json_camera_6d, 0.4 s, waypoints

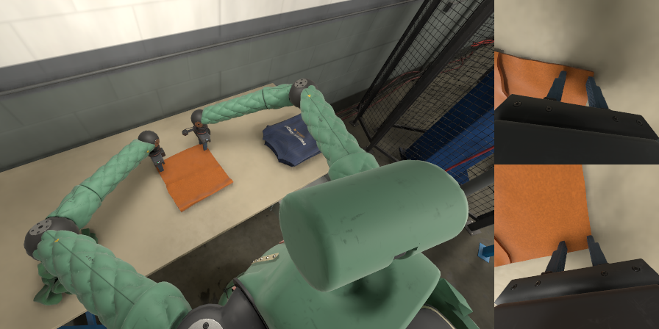R -250 -109 1278, -9 56 82, -56 -71 43, 39. L -456 9 1175, -9 56 82, -56 -71 42, 38. Base. Camera 1828, 9 -56 -82
{"right": {"position": [-0.250, -0.109, 1.278], "rotation": [-0.824, 0.422, -0.379, -0.560, -0.711, 0.425], "gripper": 0.039}, "left": {"position": [-0.456, 0.009, 1.175], "rotation": [-0.823, 0.425, -0.378, -0.562, -0.712, 0.422], "gripper": 0.038}, "base": [0.000, 0.000, 0.000]}

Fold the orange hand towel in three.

{"right": {"position": [-0.250, -0.106, 1.281], "rotation": [-0.824, 0.427, -0.372, -0.561, -0.707, 0.431], "gripper": 0.038}, "left": {"position": [-0.456, 0.012, 1.179], "rotation": [-0.823, 0.426, -0.376, -0.563, -0.705, 0.431], "gripper": 0.039}, "base": [0.000, 0.000, 0.000]}
